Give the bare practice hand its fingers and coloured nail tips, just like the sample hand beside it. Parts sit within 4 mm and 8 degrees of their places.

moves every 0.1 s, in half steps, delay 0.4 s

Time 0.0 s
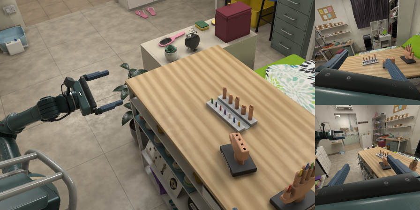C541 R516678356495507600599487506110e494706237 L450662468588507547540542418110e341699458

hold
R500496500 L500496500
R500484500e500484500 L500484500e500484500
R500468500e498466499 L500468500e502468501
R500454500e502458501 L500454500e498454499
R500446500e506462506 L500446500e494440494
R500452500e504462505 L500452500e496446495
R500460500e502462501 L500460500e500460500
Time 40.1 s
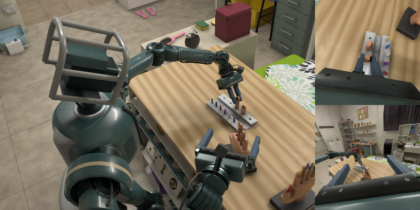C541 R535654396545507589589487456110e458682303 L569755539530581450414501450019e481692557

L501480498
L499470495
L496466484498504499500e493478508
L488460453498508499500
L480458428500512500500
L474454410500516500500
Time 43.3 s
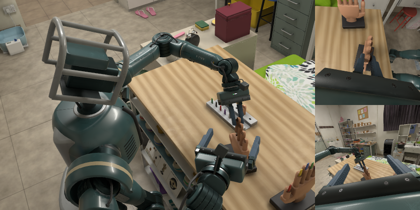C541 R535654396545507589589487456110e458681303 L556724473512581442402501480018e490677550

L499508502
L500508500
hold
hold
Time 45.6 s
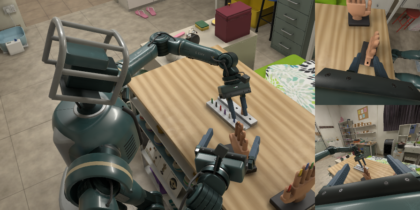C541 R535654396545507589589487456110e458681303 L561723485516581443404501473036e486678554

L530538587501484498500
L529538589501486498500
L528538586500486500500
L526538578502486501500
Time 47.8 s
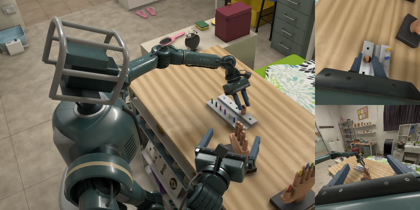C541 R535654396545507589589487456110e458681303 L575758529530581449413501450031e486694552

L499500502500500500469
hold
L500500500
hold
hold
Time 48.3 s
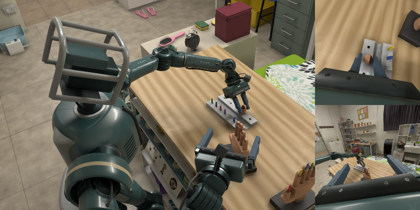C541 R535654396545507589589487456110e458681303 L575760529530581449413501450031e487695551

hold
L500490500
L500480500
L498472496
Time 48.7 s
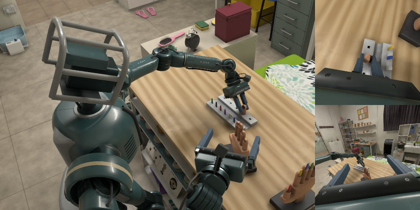C541 R535654396545507589589487456110e458681303 L575760529530581449413501450021e487695551

L493470489500502500500e493478512
L479466464500508500500
L466464440500514500500
L455462422500520500500
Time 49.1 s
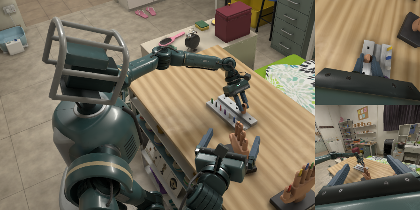C541 R535654396545507589589487456110e458681303 L575757529530581449413501450021e486694552

L452460416500522500500
L452460416500522500500
L451460418499522502500
L452460420499520502500
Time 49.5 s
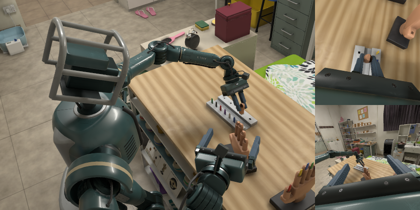C541 R535654396545507589589487456110e458682303 L569749517525581447409501458021e482688556

L456462425499520502500
L467470441498516499500
L478482462498510499500e506486497
L490492482e500490500
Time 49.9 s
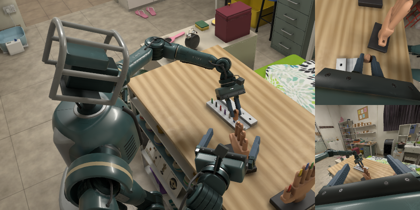C541 R535654396545507589589487456110e458682303 L559741501517581444404501472021e480686558

hold
hold
hold
L500500500
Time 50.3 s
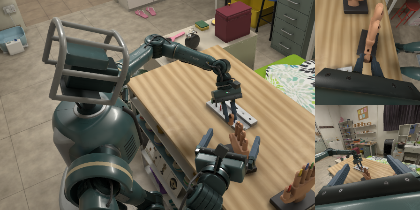C541 R535654396545507589589487456110e458681303 L553736490512581442402501481021e481682558

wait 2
L504500481
L507500460
L508506456
L507512465
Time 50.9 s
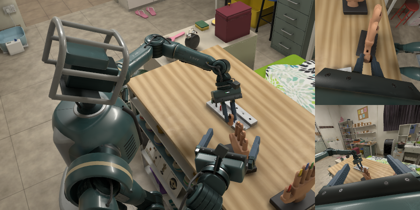C541 R535654396545507589589487456110e458681303 L553736490512581442402501481021e481683558

L503514479
L501514494
L500514500
L500512500
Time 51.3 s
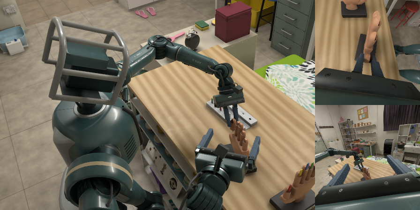C541 R535654395545507589589487456110e458681303 L555737482512581442402501481021e485683554

L500510500
L499510502
L500510500
L500510500
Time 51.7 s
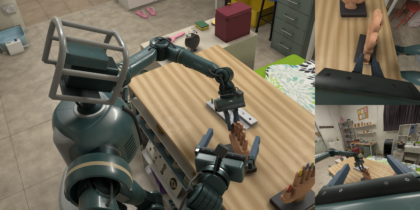C541 R535654396545507589589487456110e458681303 L555740481512581442402501481021e486684554

hold
hold
hold
L500504500
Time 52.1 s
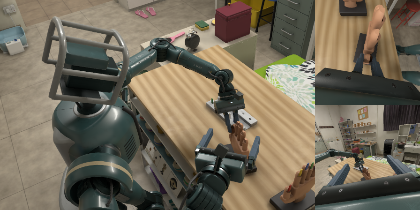C541 R535654396545507589589487456110e458681303 L555742481512581442402501481021e486685554

L500508500500500500512
L500508500
hold
hold
L500496500
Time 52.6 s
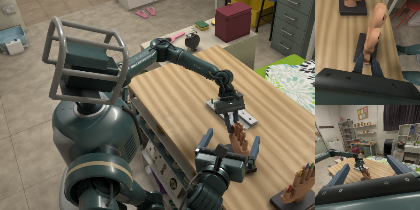C541 R535654396545507589589487456110e458681303 L555743481512581442402501481021e486686553

L500476500
L501450503500500500495
L500434519500498500500
L501434542500492500500
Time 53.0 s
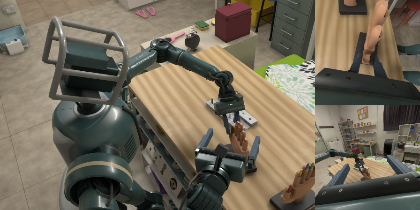C541 R535654396545507589589487456110e458681303 L555744481512581442402501481033e486686553

L501472568500486500500
L500518586502482501500e457498530
L501546593502480501500e456506527
L501550593500482500500
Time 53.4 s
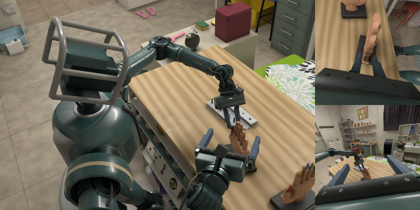C541 R535654395545507589589487456110e458681303 L555735482512581442402501480028e485683555

L500552595500482500500
L501550593500482500500
L501548589502482501500
L500546583502482501500
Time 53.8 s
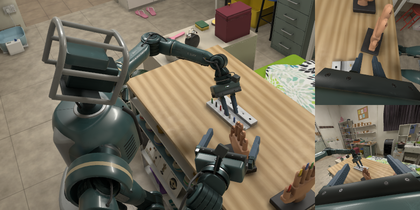C541 R535654396545507589589487456110e458681303 L555736502520581445406501467028e474683562

L499536564500486500500
L500524544500492500500
L500510519
hold
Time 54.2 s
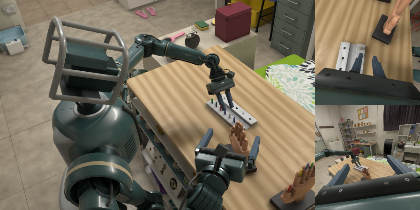C541 R535654396545507589589487456110e458681303 L555747522527581448411501454028e467686565

L500500500
hold
hold
hold
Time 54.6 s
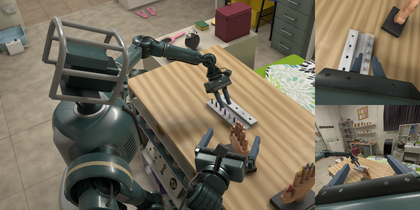C541 R535654396545507589589487456110e458681303 L554751530530581450413501450028e466687565

hold
L500518500
L500536500500498500486
L500542500
L501532498
L500516500
hold
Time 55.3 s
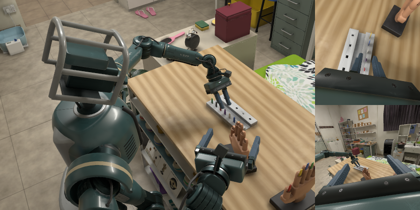C541 R535654396545507589589487456110e458681303 L554755530530581450414501450028e466688565

hold
L500500500500500500486
hold
hold
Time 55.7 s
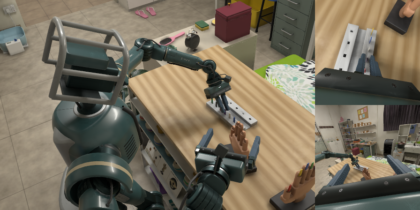C541 R535654396545507589589487456110e458681303 L554760530530581450414501449014e467690564

hold
hold
hold
L500492500
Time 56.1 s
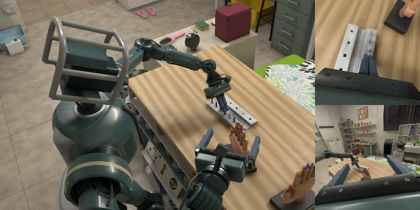C541 R535654396545507589589487456110e458681303 L554760530530581450414501449001e467690564

L500480500
L502466501
L501454498e492478505
L500434488e491470507
L497420473500502500500
L496424449502506501500
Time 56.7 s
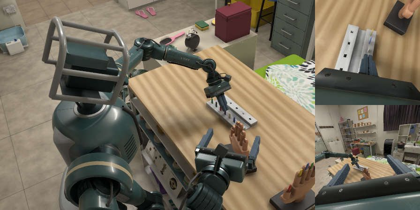C541 R535654396545507589589487456110e458681303 L554758530530581450414501449001e467689565

L494436427500512500500
L495450411500514500500
L493460405500512500500
L494464401500512500500
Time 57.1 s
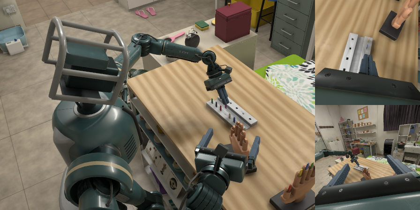C541 R535654396545507589589487456110e458681303 L554742526530581450413501450001e465683566

L494464404499512502500
L494464404499512502500e542482476
L492464403498512499500e543478474
L492464403498512499500
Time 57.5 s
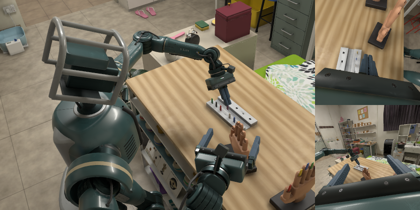C541 R535654396545507589589487456110e458681303 L553731507525581448409501458001e471680563

L492464403500512500500
L493466405500512500500
L493466405500510500500
L493464405500510500500
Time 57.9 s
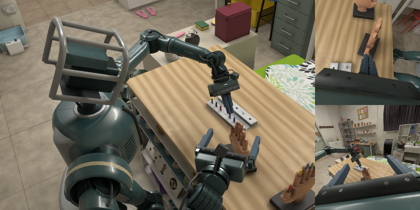C541 R535654396545507589589487456110e458681303 L552724485520581445406501466001e481676558

L494468413498512499500
L495490437498510499500
L496512463e517494480
L499514486500502500500e508498491
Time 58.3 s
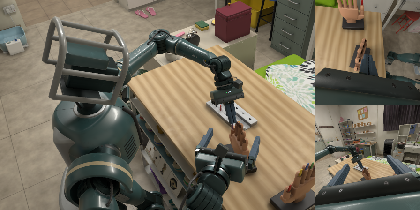C541 R535654396545507589589487456110e458681303 L551716464516581444403501474001e492673548

L500504496
hold
hold
hold
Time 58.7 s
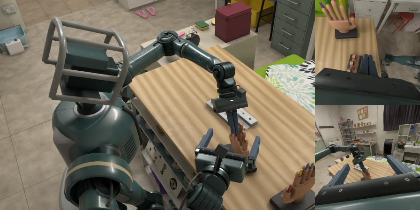C541 R535654396545507589589487456110e458681303 L550715452513581443402501480001e496671543

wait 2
L512506503
L526510506
L535514507
L538514506
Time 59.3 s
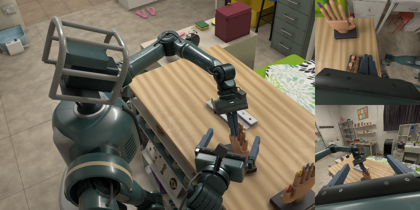C541 R535654396545507589589487456110e458681303 L550715452513581443402501480001e497672543

L532512505
L525506505
L512506503
L504510500
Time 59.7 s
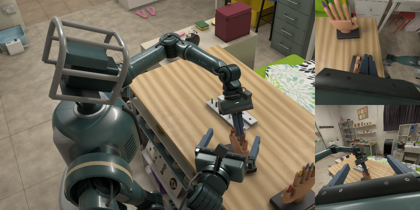C541 R535654396545507589589487456110e458681303 L557718453512581443402501480001e499674540

L500510500
L500510500
L498512499
L498512499
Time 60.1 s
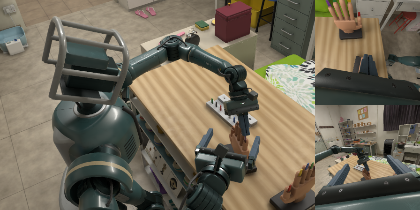C541 R535654396545507589589487456110e458681303 L560719454512581443402501480001e500675539

hold
hold
hold
L500504500
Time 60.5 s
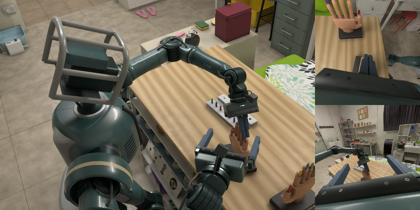C541 R535654396545507589589487456110e458681303 L560722454513581443402501480001e500676539

L500508500500500500513
hold
hold
hold
L499496502
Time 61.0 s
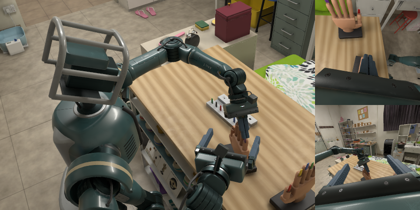C541 R535654396545507589589487456110e458681303 L560723454513581443402501480002e500677539

L498476503
L498456511500500500514
L492460542500496500500
L487482576500492500500
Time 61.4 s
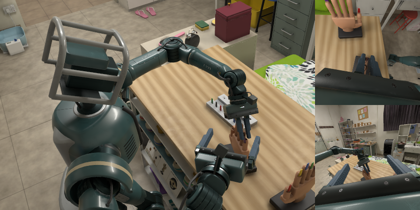C541 R535654396545507589589487456110e458681303 L560723454513581443402501480014e500677539

L485508596500490500500e446504561
L483526599499490502500e443506557
L483532599499492502500e441512553
L483532599500492500500
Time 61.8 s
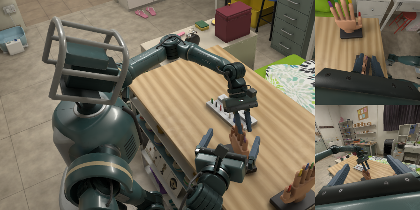C541 R535654395545507589589487456110e458681303 L558716460514581443402501478028e495674545

L483534599502490501500
L483534599502490501500
L483534599500492500500
L483534599500490500500
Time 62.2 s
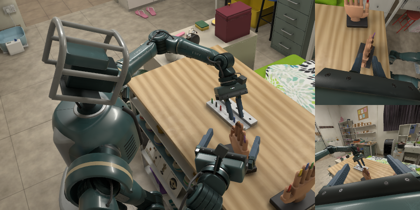C541 R535654395545507589589487456110e458682303 L555721482517581444404501472028e482677557

L483534599502490501500
L483532599502490501500
L482534601500490500500
L483532599500492500500
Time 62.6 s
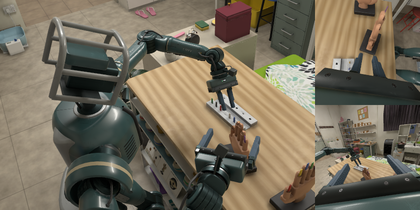C541 R535654396545507589589487456110e458682303 L551728504521581445406501465028e469681565

L483532599502492501500
L484534598502490501500
L486544591500490500500e483498506
L487550581500490500500e487502502
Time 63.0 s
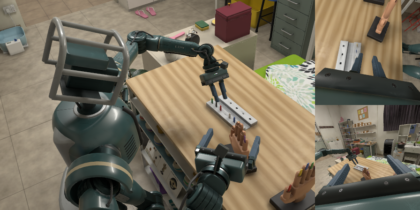C541 R535654396545507589589487456110e458682303 L547735523525581447409501458028e461682568

L492548549
L494546522502496501500
L501526505
L502508501
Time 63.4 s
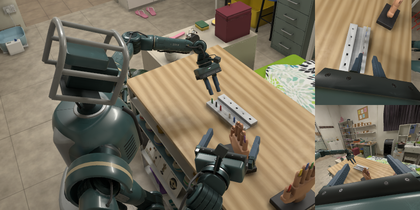C541 R535654396545507589589487456110e458681303 L543744546528582449412500452028e454683569

L500500500
hold
hold
hold
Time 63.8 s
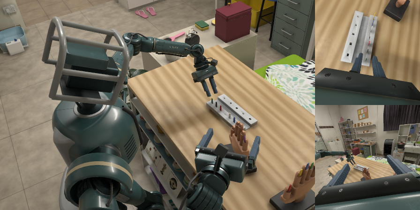C541 R535654396545507589589487456110e458681303 L542752551529582451414500450028e455685569

hold
L501518498
L501536498500500500486
L500540500
L500530500
L500518500
hold
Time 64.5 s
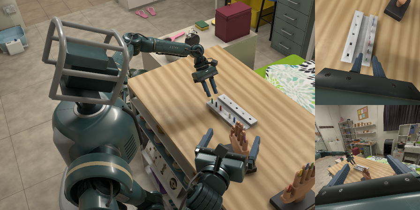C541 R535654395545507589589487456110e458681303 L542754551529582451414500450028e456686569

hold
L500498500500500500486
hold
hold
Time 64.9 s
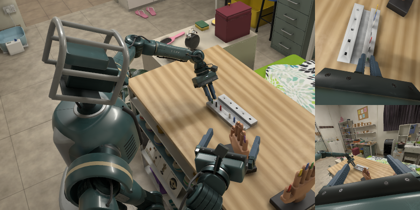C541 R535654396545507589589487456110e458681303 L542760551529582451414500450014e457687568

L500500500
hold
hold
hold
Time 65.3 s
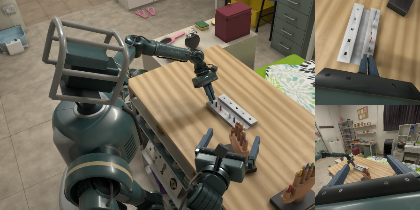C541 R535654396545507589589487456110e458681303 L542760551529582451414500450002e457687569

hold
L500490500
L499480497
L500470484500502500500
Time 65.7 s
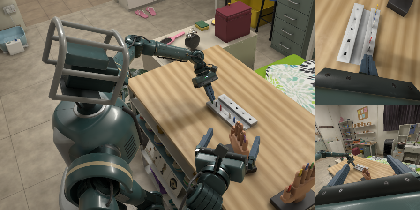C541 R535654396545507589589487456110e458681303 L542760551529582451414500450001e457687569

L501466466500504500500
L506460439500506500500
L506456415500510500500
L506454404500510500500
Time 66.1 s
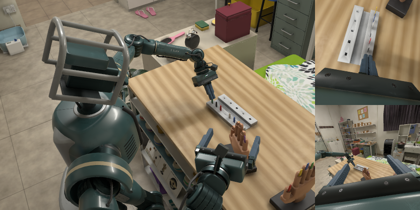C541 R535654396545507589589487456110e458681303 L542756549529582451413500450001e456686569

L505454401498510499500
L507452402498510499500e526484495
L506452399500510500500
L505452401500510500500
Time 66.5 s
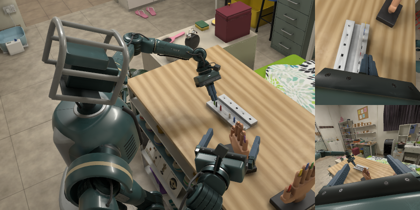C541 R535654396545507589589487456110e458681303 L543747533526582449411501455001e456684569

L505454401499512502500
L507454402500512500500
L505454401498510499500
L504454403498510499500
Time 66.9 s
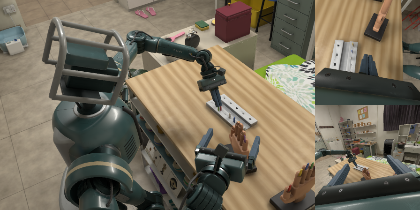C541 R535654395545507589589487456110e458682303 L545736511523582447408501462001e463681567

L505452401500510500500
L507452402500510500500e559476463
L507454402499510502500e561468455
L507456406498510499500e559472451
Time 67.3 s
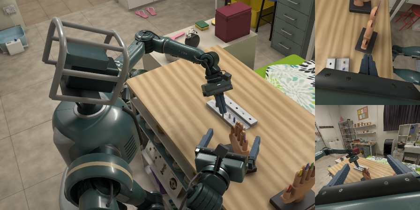C541 R535654396545507589589487456110e458682303 L546726490519581445405501470001e474679562

L504458414498510499500
L504468438
L503480460500504500500
L501490482
